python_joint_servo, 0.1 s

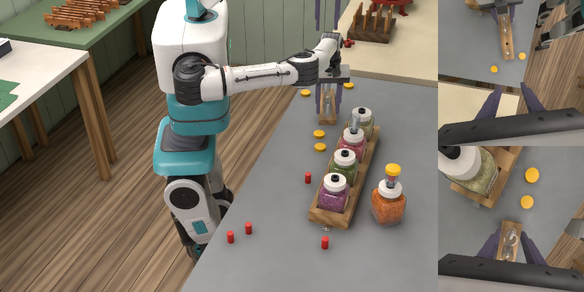R joints 88 -10 -102 61 -86 79 -16, 469 100 47, 0 0 -100, -100 6 0, 54. L joints 102 57 -86 87 96 -105 -62, 490 360 238, 0 0 -100, -100 5 0, 54. Torso joints 402. Base. Camera 219 -1460 1096, -7 79 -61, 100 3 -8
right.servo_j([1.538, -0.167, -1.781, 1.068, -1.500, 1.378, -0.278])
right.gripper.move(0.054)
left.servo_j([1.786, 0.995, -1.495, 1.511, 1.678, -1.832, -1.090])
left.gripper.move(0.054)
torso.move(0.402)
base.move(0.000, 0.000, 0.000)

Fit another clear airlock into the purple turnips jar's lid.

right.gripper.move(0.014)
